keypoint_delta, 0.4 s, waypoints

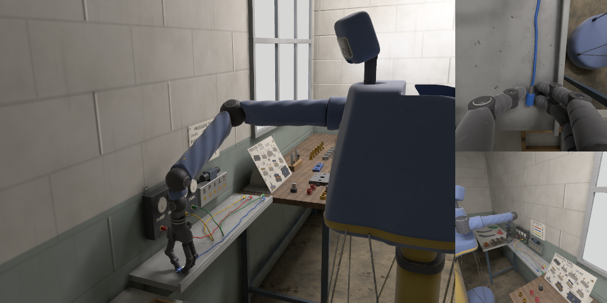R -213 819 1466, 0 100 0, 87 0 -50, 18, tips 0 -21 176, 15 20 177, -15 20 178. Base. Camera 841, -1 24 97, 100 4 0

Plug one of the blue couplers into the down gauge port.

R498502496511500493488500507t500511496i500492498m500491498
